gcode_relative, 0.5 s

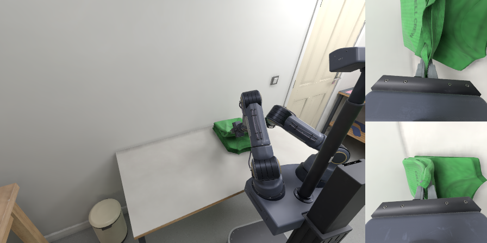R 594 -115 159, 71 3 -71, -71 -3 -71, 8. L 586 73 158, 71 2 -71, -71 -3 -71, 7. Base. Camera -439 741 1016, 81 -22 -55, -26 -96 -1

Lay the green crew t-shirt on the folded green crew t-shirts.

T1 G91 G1 X-30.2 Y-0.3 Z-42.2 A-0.1 B1.6 C0.3 S4.9
T2 G91 G1 X-32.0 Y-0.3 Z-42.2 A0.1 B1.5 C0.5 S5.0
